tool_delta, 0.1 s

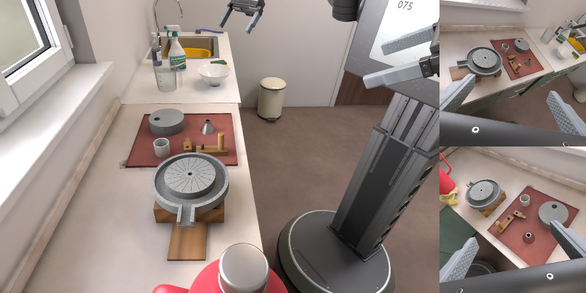R 55 247 1005, -48 67 -57, -77 0 64, 110. L 270 161 429, -63 55 55, 57 -16 81, 110. Base. Camera 659, 0 62 79, 100 0 0

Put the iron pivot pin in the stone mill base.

R502502504500500500500 L501496502500500500500 B480500505
